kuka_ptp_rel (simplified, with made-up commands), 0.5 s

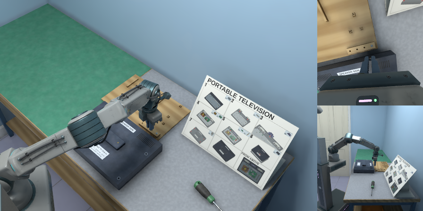R joints 104 56 53 81 -47 66 24, 220 -580 87, 0 0 -100, -94 -35 0, 8. Torso joints 541. Base. Camera -691 -348 1286, 63 -19 -75, -29 -96 -1

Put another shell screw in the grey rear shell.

PTP_REL {A1 11.87, A2 1.74, A3 11.81, A4 8.61, A5 -8.47, A6 3.11, A7 -54.46}
GRIP(0.0)
SET_torso({t1 0.8})
